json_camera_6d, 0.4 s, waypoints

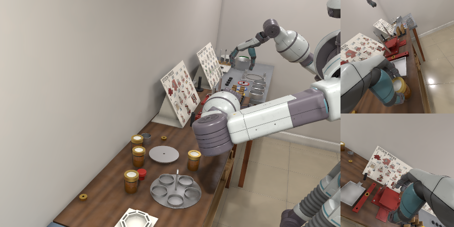R 408 -272 1837, -7 90 44, -92 -22 32, 80, tips 21 7 153, 34 108 154, 9 108 154. L 271 82 1649, -5 90 44, 5 44 -90, 49, tips 22 -22 153, 34 -91 155, 9 -92 154. Base. Camera 862, 7 -90 -43
{"right": {"position": [0.408, -0.272, 1.837], "rotation": [-0.383, 0.380, -0.842, -0.921, -0.225, 0.318], "gripper": 0.080, "thumb": [0.021, 0.007, 0.153], "index": [0.034, 0.108, 0.154], "middle": [0.009, 0.108, 0.154]}, "left": {"position": [0.271, 0.082, 1.649], "rotation": [0.998, 0.028, 0.064, 0.045, 0.438, -0.898], "gripper": 0.049, "thumb": [0.022, -0.022, 0.153], "index": [0.034, -0.091, 0.155], "middle": [0.009, -0.092, 0.154]}, "base": [0.000, 0.000, 0.000]}

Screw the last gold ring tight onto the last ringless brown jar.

{"right": {"position": [0.408, -0.272, 1.837], "rotation": [-0.383, 0.380, -0.842, -0.921, -0.224, 0.318], "gripper": 0.080, "thumb": [0.021, 0.007, 0.153], "index": [0.034, 0.108, 0.154], "middle": [0.009, 0.108, 0.154]}, "left": {"position": [0.271, 0.086, 1.650], "rotation": [0.995, 0.085, -0.044, -0.076, 0.426, -0.902], "gripper": 0.035, "thumb": [0.023, -0.048, 0.148], "index": [0.032, -0.078, 0.152], "middle": [0.009, -0.080, 0.151]}, "base": [0.000, 0.000, 0.000]}
